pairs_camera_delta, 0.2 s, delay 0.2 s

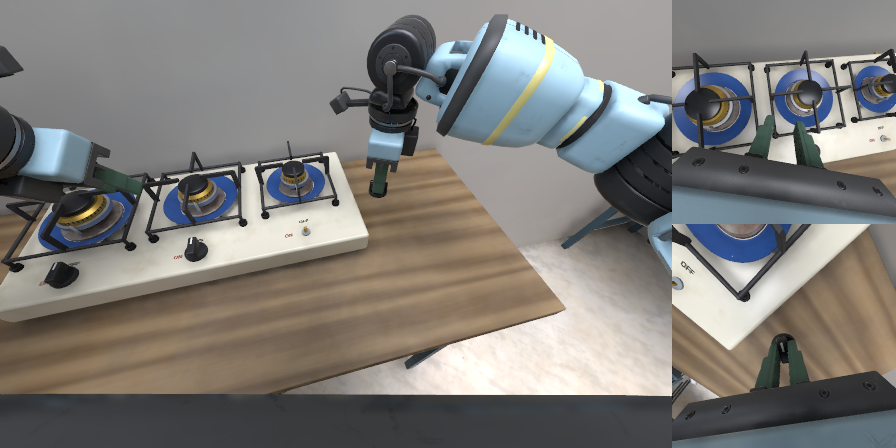R 82 -77 468, 0 62 78, 25 -76 60, 12. L -313 -56 358, 4 14 99, 100 8 -5, 28. Base. Head 0 52. Camera 419, 0 -62 -79

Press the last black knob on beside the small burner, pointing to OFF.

R: position x=-26 y=+13 z=-19 rotation rx=+0.0 ry=+10.9 rz=+14.1 grip=-12 | base forward=+0 left=+0 turn_left=+0.0 | head pan=+0.2 tilt=+0.0
